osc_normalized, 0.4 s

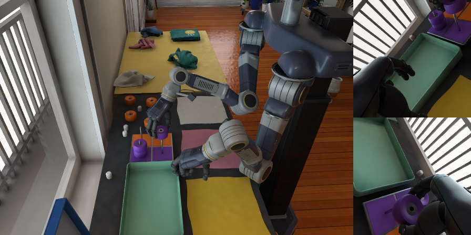R 498 87 131, 0 0 -100, 77 64 0, 50, tips 15 14 124, 24 80 126, 6 79 125, -10 43 56, -22 42 51. L 398 340 153, 0 0 -100, -94 35 0, 75, tips 14 -2 124, 24 -91 126, 6 -92 125, -10 -40 66, -21 -39 60. Base. Camera 484 958 848, -5 -80 -60, -100 6 0

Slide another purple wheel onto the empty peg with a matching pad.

[-0.012, 0.089, -0.003, 0.007, 0.005, 0.033, 0.27, 0.000, 0.000, 0.000, 0.000, 0.000, 0.000, 0.000, 0.000, 0.000, 0.000, 0.000, 0.000, 0.000, 0.000, 0.000, 0.000, 0.000, 0.000, 0.000, 0.000, 0.000, -0.54, 0.000, 0.000, 0.000, 0.000, 0.000, 0.000, 0.000, 0.000, 0.000, 0.000, 0.000, 0.000, 0.000, 0.000, 0.000, 0.000, 0.000, 0.000]
